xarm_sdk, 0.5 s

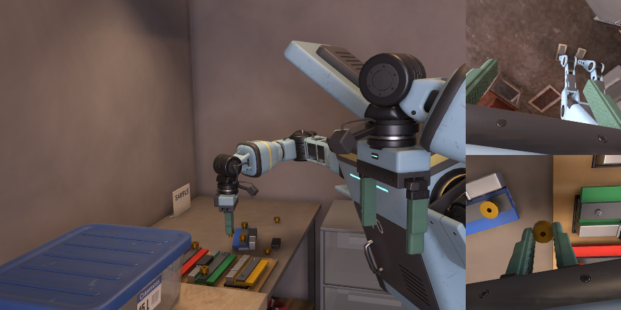R 370 -488 91, 0 0 -100, 35 94 0, 23. L 311 368 364, 0 1 -100, 0 -100 -1, 110. Base. Camera 653 941 589, -20 -96 -17, -98 21 -3
right.set_servo_cartesian([370.1, -487.7, 90.6, -179.9, 0.1, 159.5])
right.set_gripper_position(179)
left.set_servo_cartesian([310.9, 367.6, 364.1, -179.6, 0.2, 0.0])
left.set_gripper_position(850)
base.move(0.0, 0.0, 0.0)

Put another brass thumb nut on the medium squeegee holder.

right.set_servo_cartesian([406.0, -414.2, 89.5, -180.0, -0.1, 184.2])
right.set_gripper_position(0)
left.set_servo_cartesian([311.0, 367.7, 364.1, -179.6, 0.2, 0.0])
